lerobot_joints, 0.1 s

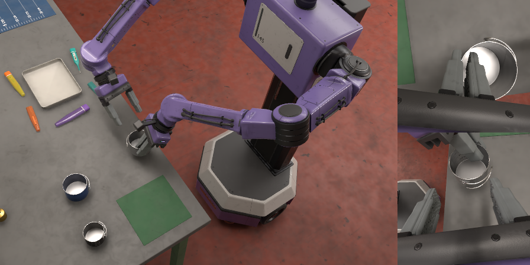R joints 113 10 16 60 52 -80 87, 612 -97 118, -12 71 -69, 99 16 0, 70. L joints 98 15 65 82 57 60 47, 624 5 66, 48 -12 -87, -25 -97 0, 10. Torso joints 771. Camera 959 623 1214, -38 -41 -83, -82 56 9
{"right_j1.pos": 113.3, "right_j2.pos": 9.6, "right_j3.pos": 15.7, "right_j4.pos": 59.5, "right_j5.pos": 52.3, "right_j6.pos": -79.5, "right_j7.pos": 87.4, "right_grip.pos": 74, "left_j1.pos": 97.9, "left_j2.pos": 15.4, "left_j3.pos": 65.0, "left_j4.pos": 82.1, "left_j5.pos": 57.0, "left_j6.pos": 60.2, "left_j7.pos": 46.5, "left_grip.pos": 11, "t1.pos": 770.5}

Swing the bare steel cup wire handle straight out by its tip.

{"right_j1.pos": 110.8, "right_j2.pos": 6.6, "right_j3.pos": 16.9, "right_j4.pos": 56.7, "right_j5.pos": 52.6, "right_j6.pos": -77.8, "right_j7.pos": 88.3, "right_grip.pos": 74, "left_j1.pos": 96.6, "left_j2.pos": 19.9, "left_j3.pos": 66.4, "left_j4.pos": 82.2, "left_j5.pos": 63.8, "left_j6.pos": 53.6, "left_j7.pos": 29.8, "left_grip.pos": 0, "t1.pos": 770.5}
